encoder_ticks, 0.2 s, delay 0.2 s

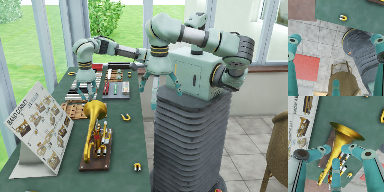R joints 111 44 -97 89 -117 121 53, 528 -281 216, 1 0 -100, -64 76 0, 26, tips 0 -21 146, 18 11 147, -18 11 147. L joints 129 24 -104 72 -104 130 -88, 516 152 361, 0 0 -100, 0 -100 0, 142, tips 0 82 147, 71 -41 147, -71 -41 147. Torso joints 263. Base. Camera 1134 663 735, -66 -62 -43, -69 73 0
3313,2554,947,3056,717,3425,2647,26,0,-21,146,18,11,147,-18,11,147,3514,2316,868,2871,866,3524,1042,142,0,82,147,71,-41,147,-71,-41,147,263,0,0,2048

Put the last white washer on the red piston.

3329,2760,900,3153,679,3422,2591,27,0,-21,146,18,10,147,-18,10,147,3514,2315,868,2870,866,3524,1041,142,0,82,147,71,-41,147,-71,-41,147,263,0,0,2048
